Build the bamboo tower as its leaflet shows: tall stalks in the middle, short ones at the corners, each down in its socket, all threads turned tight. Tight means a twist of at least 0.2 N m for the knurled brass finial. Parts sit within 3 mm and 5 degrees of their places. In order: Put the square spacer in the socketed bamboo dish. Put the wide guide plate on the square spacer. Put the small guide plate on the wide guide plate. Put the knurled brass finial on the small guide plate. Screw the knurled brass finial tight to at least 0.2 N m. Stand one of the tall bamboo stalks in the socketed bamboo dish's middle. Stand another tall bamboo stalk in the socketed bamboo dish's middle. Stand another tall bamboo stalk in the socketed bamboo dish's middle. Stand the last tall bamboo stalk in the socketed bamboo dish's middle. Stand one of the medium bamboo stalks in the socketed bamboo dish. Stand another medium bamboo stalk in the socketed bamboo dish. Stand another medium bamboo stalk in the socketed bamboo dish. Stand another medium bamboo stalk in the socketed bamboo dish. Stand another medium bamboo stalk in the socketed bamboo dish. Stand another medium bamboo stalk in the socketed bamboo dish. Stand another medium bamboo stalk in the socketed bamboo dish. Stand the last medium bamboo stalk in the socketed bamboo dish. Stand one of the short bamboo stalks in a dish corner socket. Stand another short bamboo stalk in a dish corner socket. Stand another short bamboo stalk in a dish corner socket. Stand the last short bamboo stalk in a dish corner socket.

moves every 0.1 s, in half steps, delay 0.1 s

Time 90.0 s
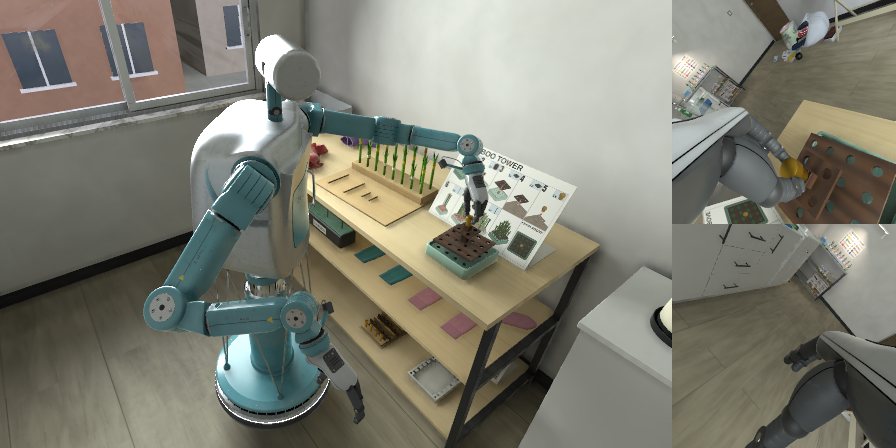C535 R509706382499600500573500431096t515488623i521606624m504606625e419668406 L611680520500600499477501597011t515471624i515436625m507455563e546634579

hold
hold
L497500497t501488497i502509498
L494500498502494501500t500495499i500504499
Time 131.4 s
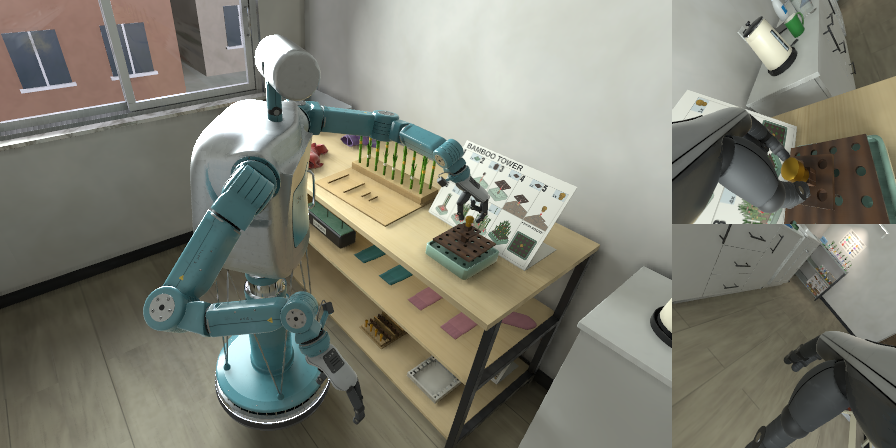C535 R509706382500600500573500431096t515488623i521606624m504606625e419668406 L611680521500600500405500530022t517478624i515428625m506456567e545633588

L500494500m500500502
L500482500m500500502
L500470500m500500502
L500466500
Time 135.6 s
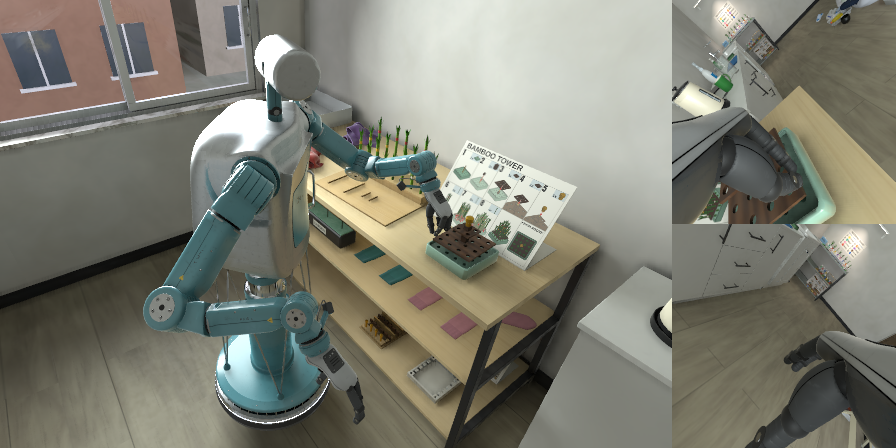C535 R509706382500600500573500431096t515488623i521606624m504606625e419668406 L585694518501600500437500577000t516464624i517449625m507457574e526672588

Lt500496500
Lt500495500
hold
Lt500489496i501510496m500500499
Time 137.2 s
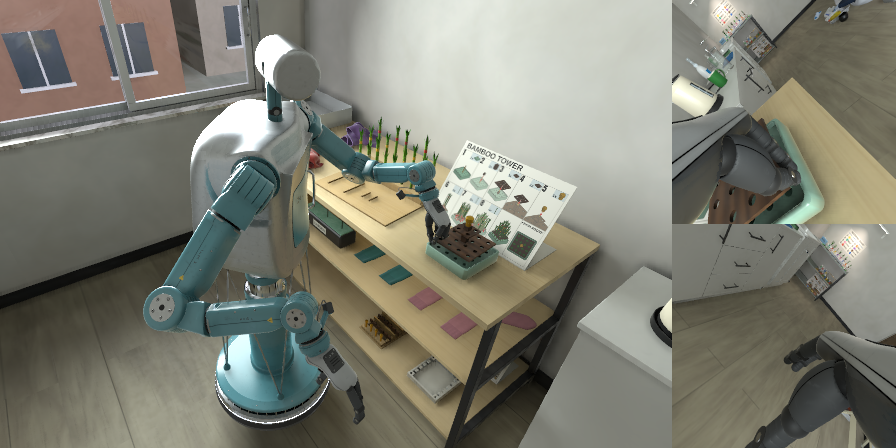C535 R509706382500600500573500431096t515488623i521606624m504606625e419668406 L585702519499600500436499577000t515461625i517449625m507457568e524674588

hold
Lt500496499
L502500501
hold
L503500503
L503500503i501502499
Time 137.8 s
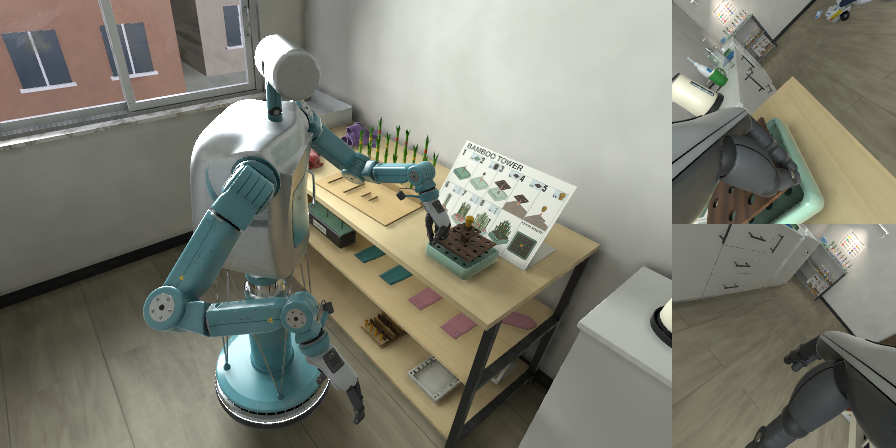C535 R509706382500600500573500431096t515488623i521606624m504606625e419668406 L585702519499600500436500577000t515461624i517449625m507457568e524674588

L503500503
L503500503
L503500503t500497499i499498500m500500501
L503500503i499498500m500500503
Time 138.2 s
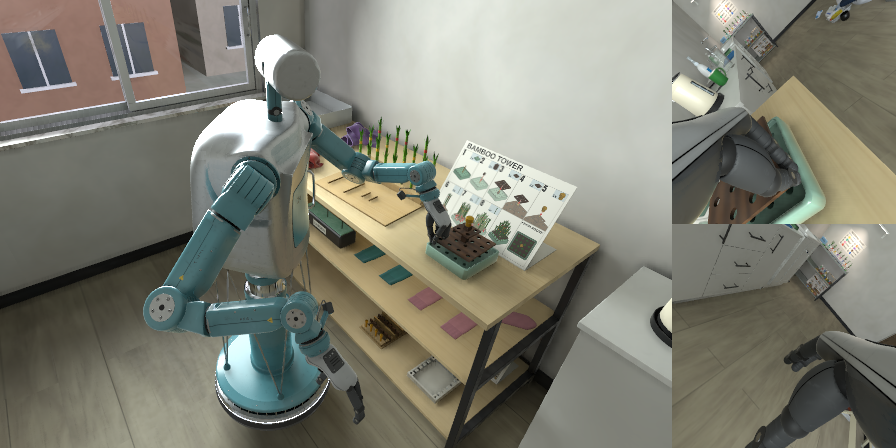C535 R509706382500600500573500431096t515488623i521606624m504606625e419668406 L586702519499600500436500577000t515461625i518451625m507457568e524674588

hold
Li500498500m500500503
hold
hold
hold
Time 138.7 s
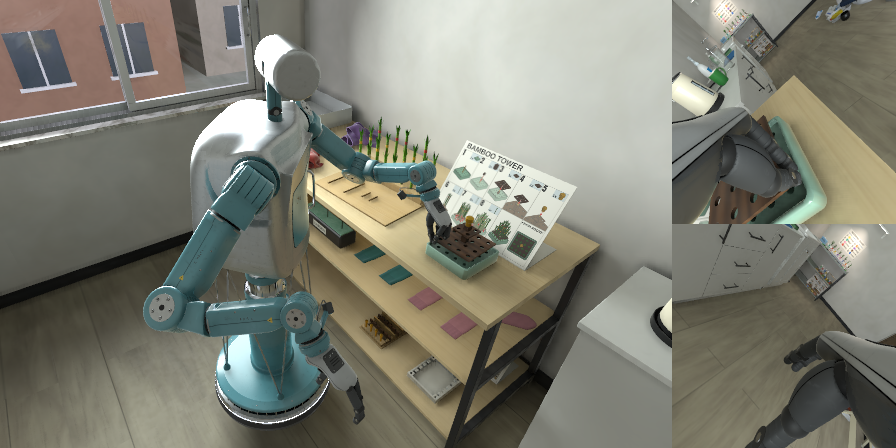C535 R509706382500600500573500431096t515488623i521606624m504606625e419668406 L586702520499600500436500577000t515462625i518450625m507457572e524674588

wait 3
L502500501t499497498i500498500
hold
hold
Lt499495499i500499500m500500499
L503498503m500500497
hold
L503500503t499496498
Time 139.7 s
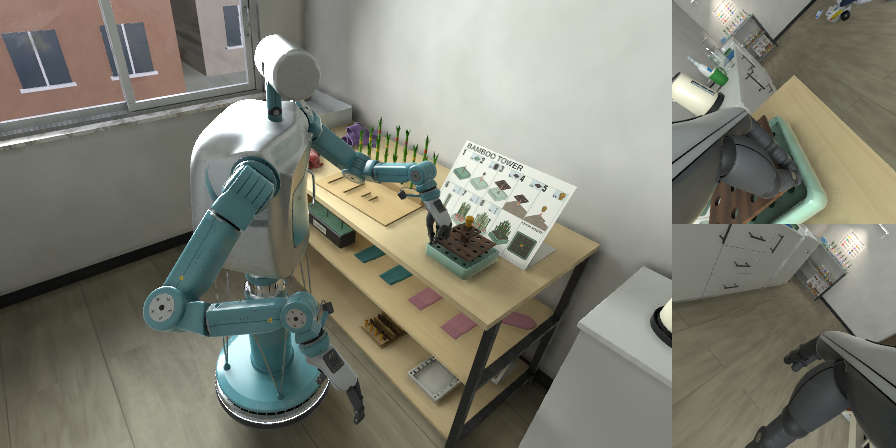C535 R509706382500600500573500431096t515488623i521606624m504606625e419668406 L586702520499600500436500577000t516462624i518451625m507457571e524674588

Lt499497498i500498500
Li500498500
Lt498496499i500499500
hold
Lm500500499
hold
L503500503i500498500
Li500498500
Li500498500
L503500503t498496498i500498500
L505500504
Li500498500
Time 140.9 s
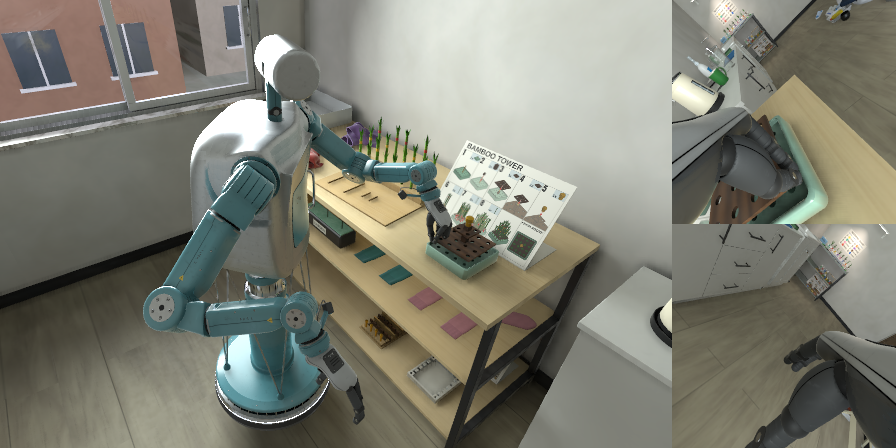C535 R509706382500600500573500431096t515488623i521606624m504606625e419668406 L587702520499600500436500577000t516462624i518451625m507457569e524674588

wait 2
Lt498497498
Li500497500
Lt498492498i500502499
Lt500477491i503517491
Lt502463482i506530480m500499498
L505498504t503460478i508534476m500500497
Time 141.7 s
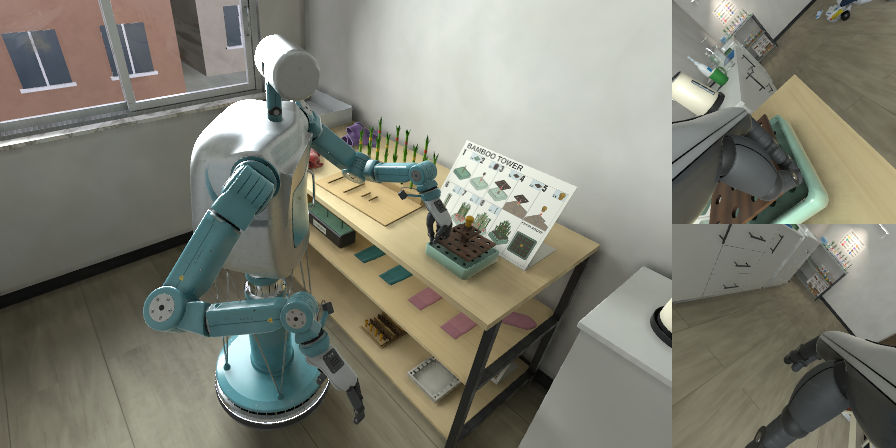C535 R508706382500600500573500431096t515488623i521606624m504606625e419668406 L587702520499600500436499577000t517462624i517452625m507457569e525673588

Lm500500497
Lt503461478m500500497
hold
Lm500499498
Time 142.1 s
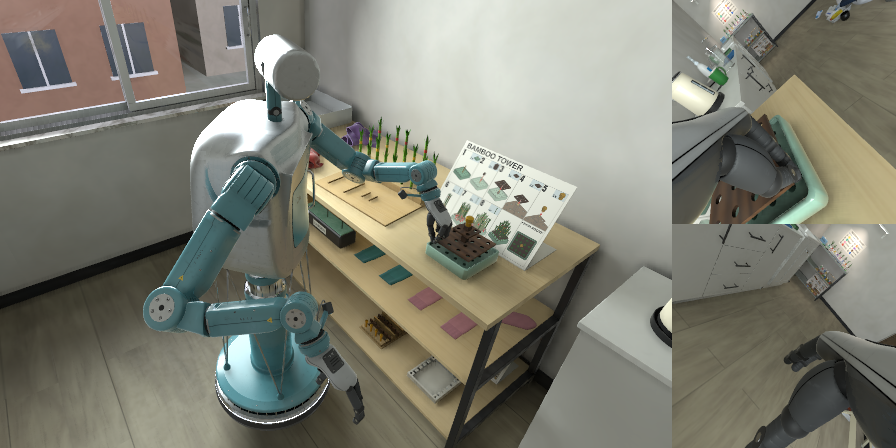C535 R508706382500600500573500431096t515488623i521606624m504606625e419668406 L587702520499600500436499577000t517459624i517451625m507456565e525673588

L506500502t503463478i508534477
Li508535477m500499499
L507500504t503462478
L502500501i508537476
hold
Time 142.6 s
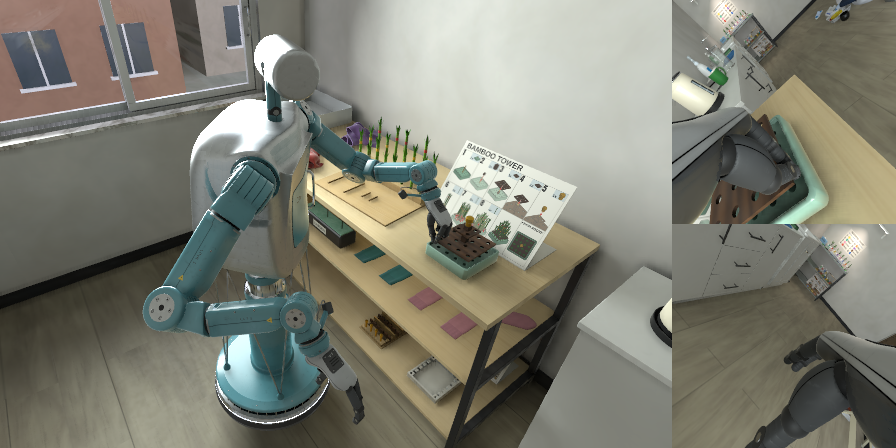C535 R508706382500600500573500431096t515488623i521606624m504606625e419668406 L587702520499600500436499577000t518456623i517450625m507455563e525673588

Lt502466481i508536478
L503500500t502470484i507533481
hold
Li507532482m500500501
L498500499i507533481
L494498495t501468483i507534480
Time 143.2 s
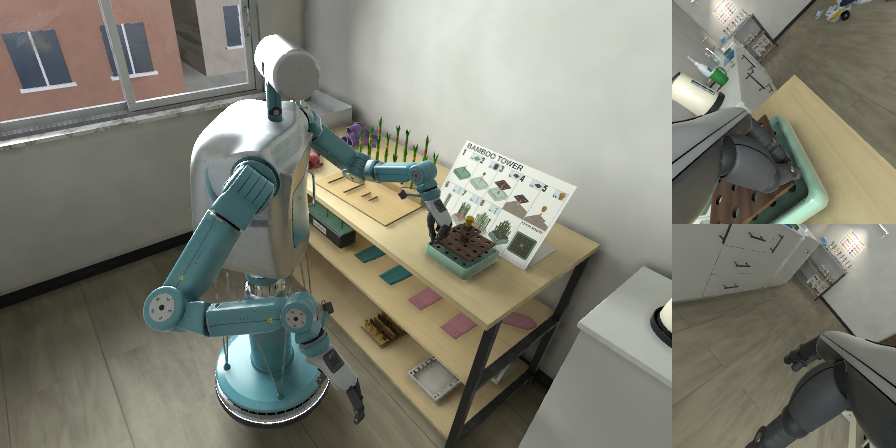C535 R509706382500600500573500431096t515488623i521606624m504606625e419668406 L587702520499600500436499577000t518456624i517449626m507455563e525673588

L491492492t502468483
L491484492t502470484i507532482
L494468495
L498450499t502469483i507533481
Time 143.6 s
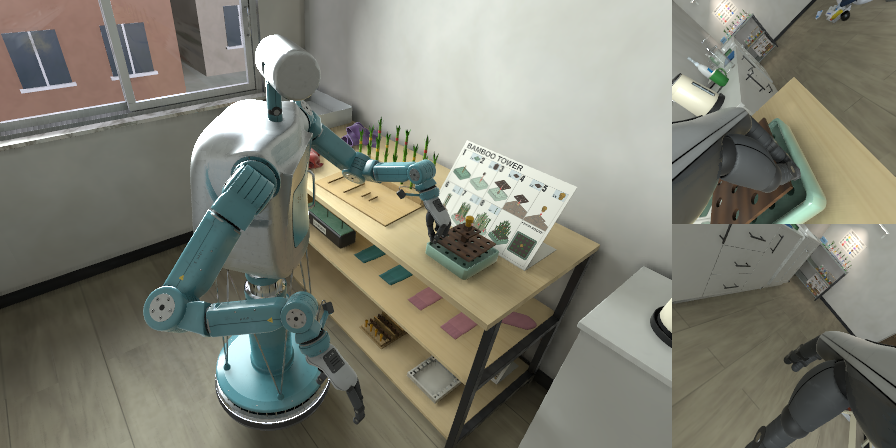C535 R509706382500600500573500431096t515488623i521606624m504606625e419668406 L585700519499600500436500577000t518456624i517448626m507455564e525673588

L500452500t502468483i507534480
L500474500
hold
Lt502471485i507531483m500500499
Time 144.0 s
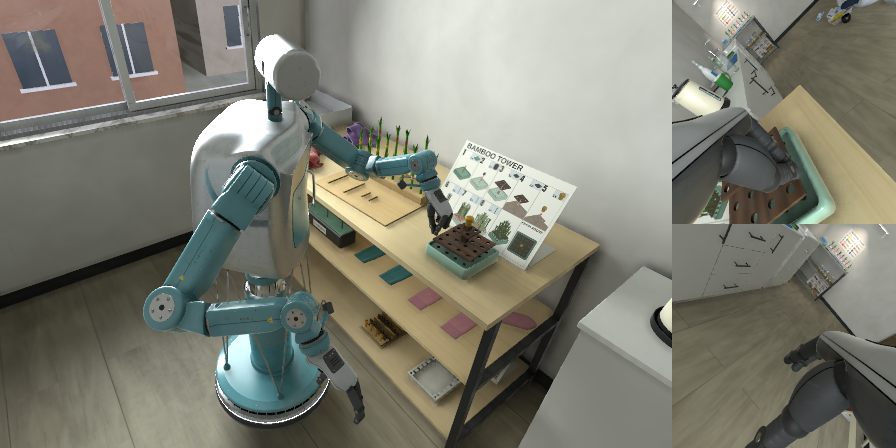C535 R509706382500600500573500431096t515488623i521606624m504606625e419668406 L585692519500600500436500577000t518456624i517448626m507455564e527671588

Lt501478489i505524488m500500497
Lt500485492i504518492
Lt499490495i503512495m500499497
Lt499494496i502509497
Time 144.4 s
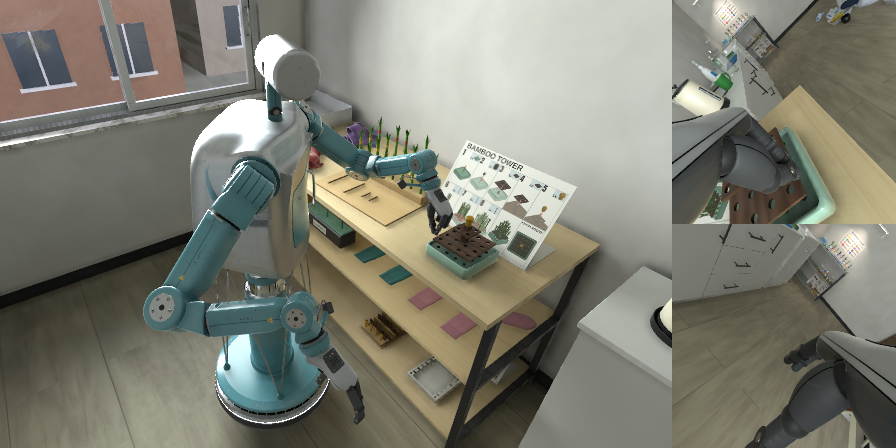C535 R509706382500600500573500431096t515488623i521606624m504606625e419668406 L585692519499600500436500577000t517457624i516448626m507455562e527671588

L500490500t499500498i501501499m500501501
L500476500t498515500i498487502m500503507
L503460500500502503500t498525500i497475501m500502512
L510446500501504506500t499524501i498476501m500501508
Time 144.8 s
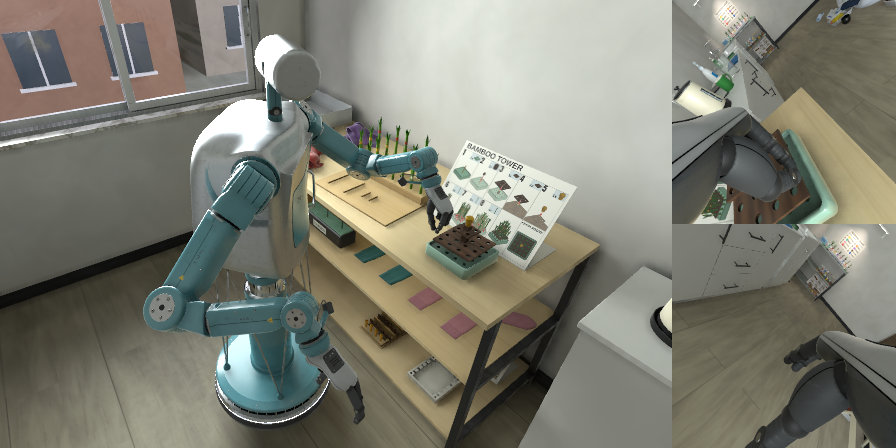C535 R509706382500600500573500431096t515488623i521606624m504606625e419668406 L585688519499600500436499577000t516465623i517442627m507457565e528670587

L528436500501506508500t500514500i499485499
L546428501501510511500t500505500i500495499m500500502
L561428501501514508500t499500500i500500499m500500504
L573432503500518503500
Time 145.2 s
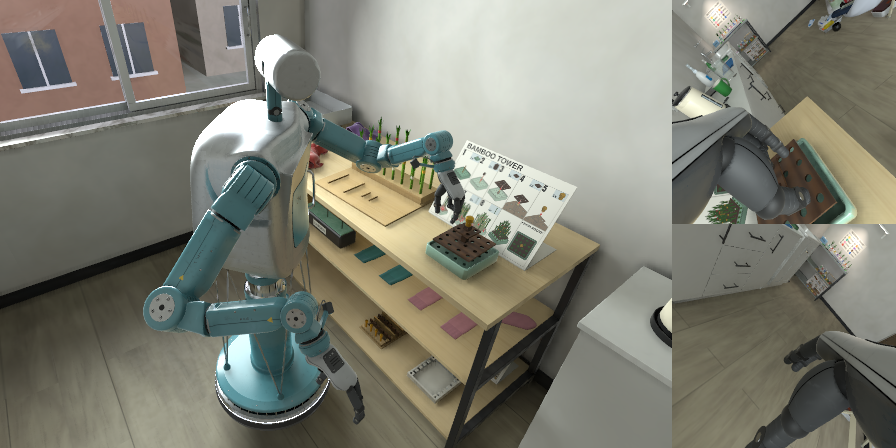C535 R509706382499600500573500431096t515488623i521606624m504606625e419668406 L592674519493600501441495581028t516483623i515423626m507457572e536660583

L577448504499520494500t500499501i500501500
L576464506497518487500t500499501i500501500
L559498504497514487500
L537526502498508490500t500499500
